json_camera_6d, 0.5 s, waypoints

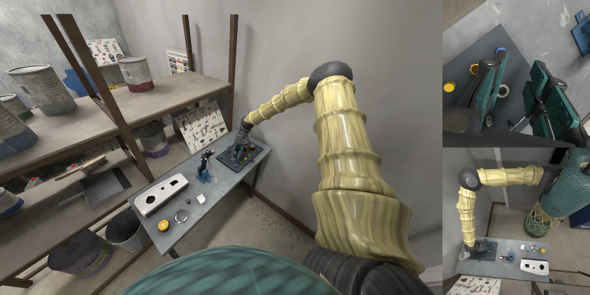R 99 47 1005, -28 87 40, -96 -27 -7, 32. Base. Head -19 42. Camera 800, 0 -74 -67
{"arm": {"position": [0.099, 0.047, 1.005], "rotation": [-0.045, 0.407, -0.913, -0.960, -0.272, -0.074], "gripper": 0.032}, "base": [0.000, 0.000, 0.000], "head": [-0.330, 0.731]}

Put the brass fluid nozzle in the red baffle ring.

{"arm": {"position": [0.143, 0.071, 1.033], "rotation": [0.269, 0.643, -0.717, -0.963, 0.169, -0.209], "gripper": 0.032}, "base": [0.000, 0.000, 0.000], "head": [-0.330, 0.730]}
